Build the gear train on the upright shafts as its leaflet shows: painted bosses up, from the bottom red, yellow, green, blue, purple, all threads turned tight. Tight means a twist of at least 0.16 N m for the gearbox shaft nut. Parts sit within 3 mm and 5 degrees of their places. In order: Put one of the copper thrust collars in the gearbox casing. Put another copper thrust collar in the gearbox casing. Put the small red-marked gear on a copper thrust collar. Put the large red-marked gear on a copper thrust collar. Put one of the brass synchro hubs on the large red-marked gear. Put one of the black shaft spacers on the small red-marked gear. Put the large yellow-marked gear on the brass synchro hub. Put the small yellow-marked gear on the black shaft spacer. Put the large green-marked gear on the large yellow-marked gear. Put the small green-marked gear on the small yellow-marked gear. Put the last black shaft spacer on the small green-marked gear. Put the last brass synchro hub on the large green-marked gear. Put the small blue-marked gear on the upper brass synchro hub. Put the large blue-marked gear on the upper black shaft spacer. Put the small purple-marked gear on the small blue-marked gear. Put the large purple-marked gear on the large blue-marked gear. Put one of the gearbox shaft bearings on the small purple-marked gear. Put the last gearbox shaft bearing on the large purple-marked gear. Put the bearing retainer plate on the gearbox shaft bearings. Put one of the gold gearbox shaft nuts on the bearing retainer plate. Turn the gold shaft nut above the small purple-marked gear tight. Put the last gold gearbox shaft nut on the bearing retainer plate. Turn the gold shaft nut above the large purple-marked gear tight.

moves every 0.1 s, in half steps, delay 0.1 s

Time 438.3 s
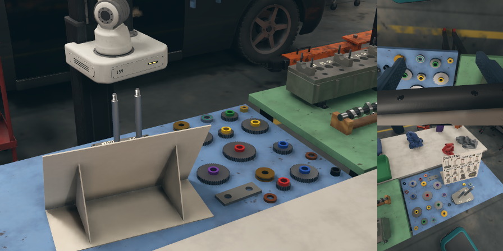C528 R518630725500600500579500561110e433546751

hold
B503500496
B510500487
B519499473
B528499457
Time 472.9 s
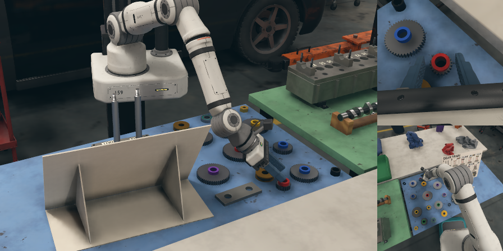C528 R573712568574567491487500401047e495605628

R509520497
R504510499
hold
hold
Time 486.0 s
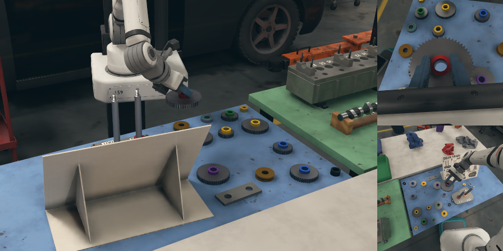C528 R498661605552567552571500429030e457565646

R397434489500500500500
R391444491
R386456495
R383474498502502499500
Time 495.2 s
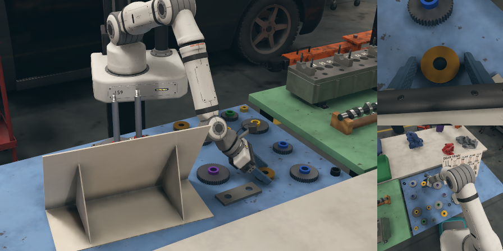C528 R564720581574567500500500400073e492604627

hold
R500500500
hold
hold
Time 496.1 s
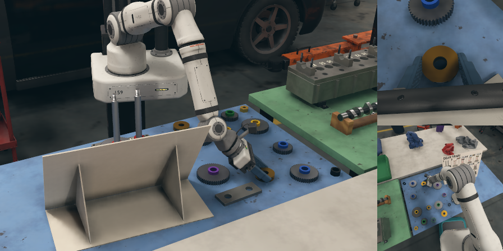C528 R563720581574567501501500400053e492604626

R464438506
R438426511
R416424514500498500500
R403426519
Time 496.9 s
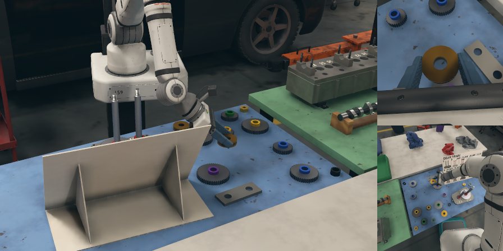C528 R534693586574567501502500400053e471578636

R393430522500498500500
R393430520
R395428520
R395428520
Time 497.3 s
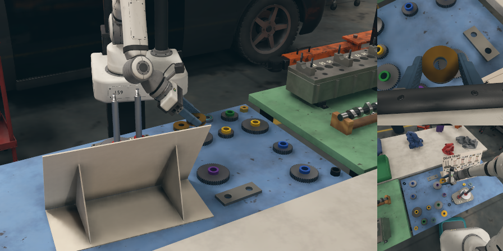C528 R508676591574567501502500400053e456566646

R393430520
R393432520500498500500
R392434523500496500500
R388440524
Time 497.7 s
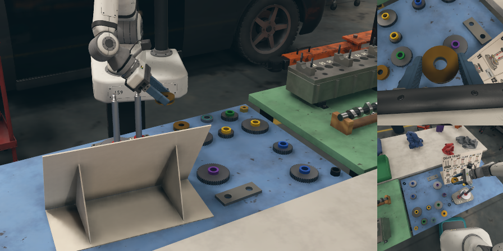C528 R485661595574567502503499400053e445557658

R384454526503494501500
R382468526503492501500
R395494526500490500500
R415518523500490500500
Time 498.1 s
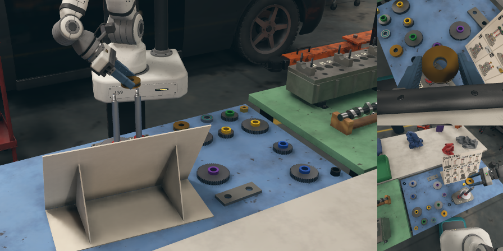C528 R460653600574567505507500400053e436554666

R446532517500492500500
R474532509
R491520503500498500500
R498506501
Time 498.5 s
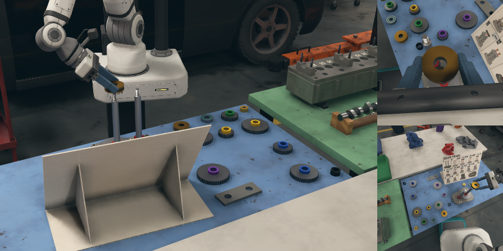C528 R450659603574567509512500401053e430556663

hold
hold
R498508501
R498518501
R500524500
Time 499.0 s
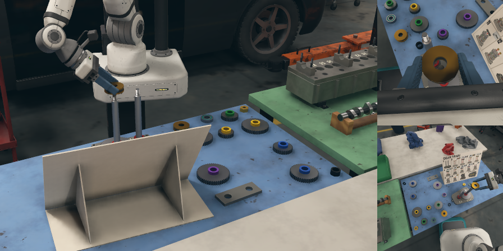C528 R450660603574567509512499401053e430557662

R500526500
R500528500
R500530500
R500534500
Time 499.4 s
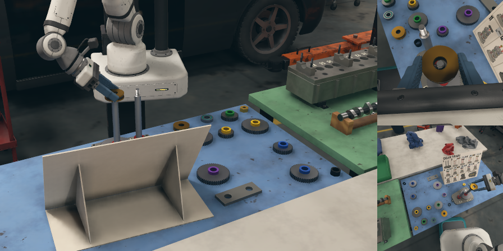C528 R450666603574567509512500401053e428559658

R498538501
R498554501
R500570500
R500578500
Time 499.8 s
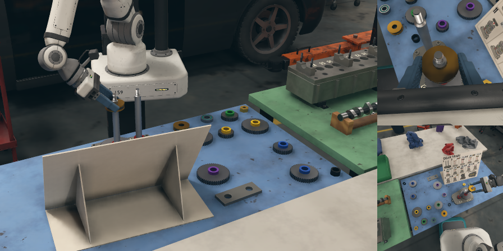C528 R449676603574567509512500401053e426563652

R500578500
R500576500
R498574501
R498558501
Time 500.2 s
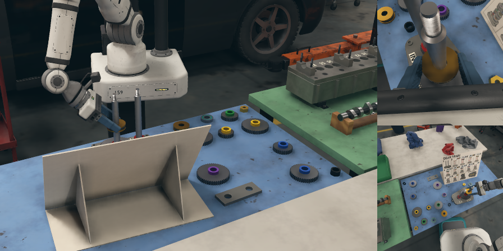C528 R450693603574567509512500401053e422573641

R500540500
R500526500
R500518500
hold
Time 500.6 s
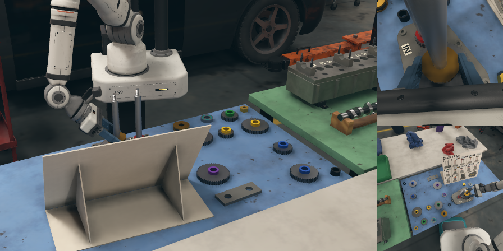C528 R450703603574567509512500401053e419580635

hold
hold
R500502500500500500513
hold
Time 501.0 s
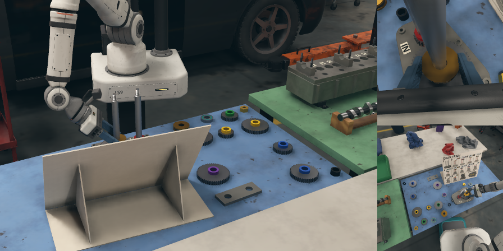C528 R449704603574567509512500401053e419580634

hold
hold
hold
hold
R485488499
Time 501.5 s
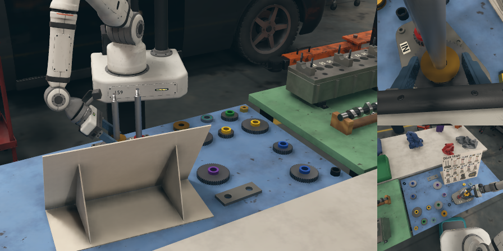C528 R450705603574567509512500401066e419580634

R471472497
R468442499
R472414499500498500478
R491392503
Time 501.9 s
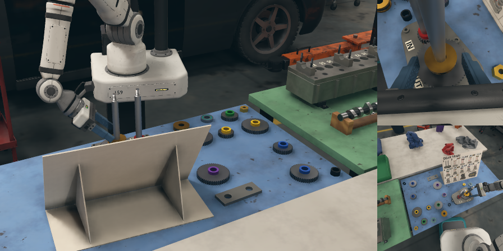C528 R444696603574567509512500401066e418577638

R514382504
R541384507500498500500
R560394509
R581410508502498499500
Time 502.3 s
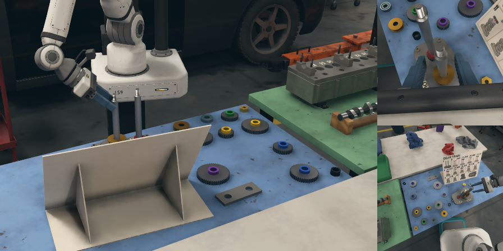C528 R449671604573567510514499401044e425562653

R599426506
R613446503
R620466503
R623484500499500498500
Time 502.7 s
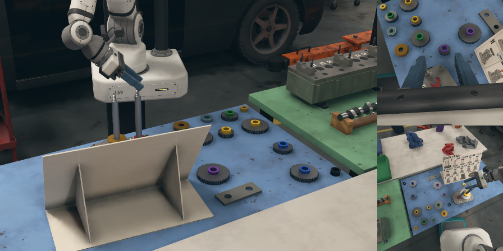C528 R468657605573567511514500401044e438554666

R625500495
R625512493
R624520491
R623528487
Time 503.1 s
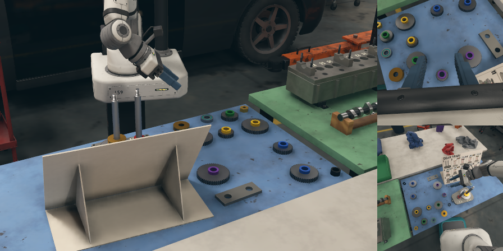C528 R495656605573567511515500401044e448553667

R622534485
R619538484
R619542484
R619544482
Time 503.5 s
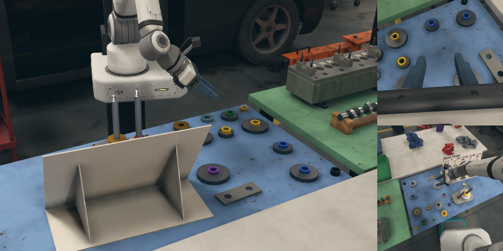C528 R525664602573567511515500401044e459558659

R616548481
R616550481
R615552479
R613554478
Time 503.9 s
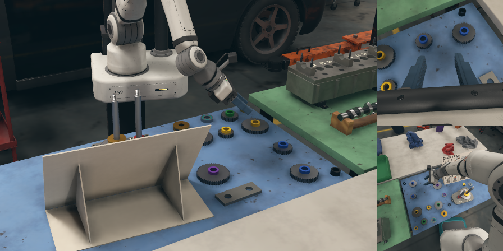C528 R550674599573567511515500401044e474567650

R612554476499502498500
R612556476
R612558474
R609560473498502501500
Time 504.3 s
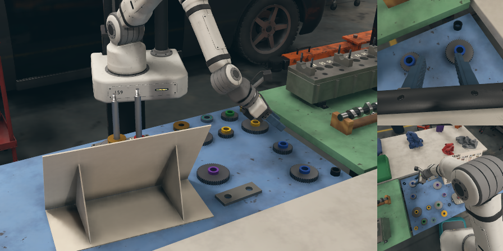C528 R575685594574567511514501401044e490580643

R609560473
R610562474
R603562475
R584558479
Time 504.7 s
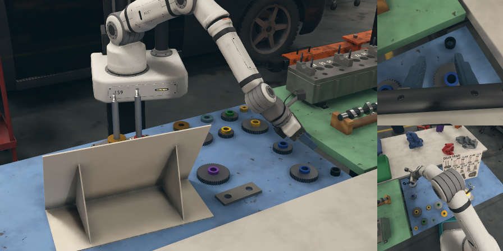C528 R599698589573567511514500401044e504599638

R564550484
R543540489
R527532493
R511520496
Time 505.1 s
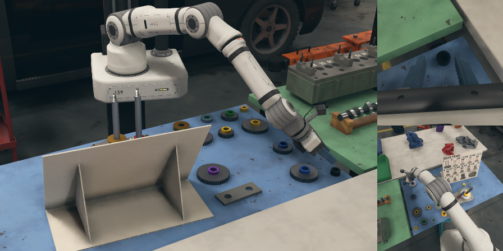C528 R612707586573567510514500401044e513617636

R504508499
hold
hold
R511518500
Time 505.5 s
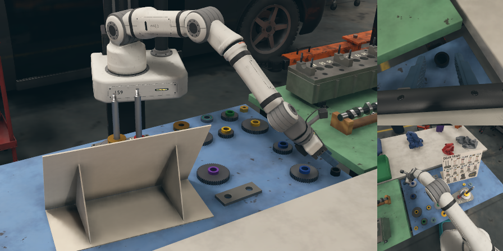C528 R613709586573567510514500401044e514620636

R521536499
R523544500
R519536500
R513526502
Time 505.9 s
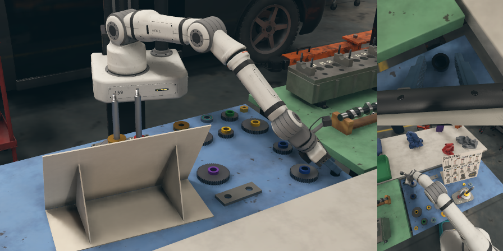C528 R617716586573567510514500401044e516628636

R509518501
R504510501
hold
hold
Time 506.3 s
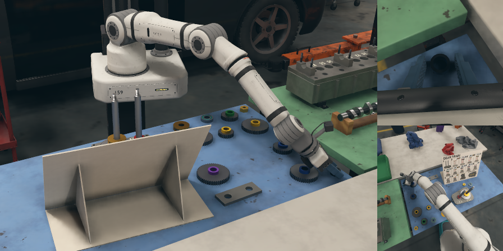C528 R619720586573567510514500401044e517633636

R500498500499500498469
hold
hold
hold
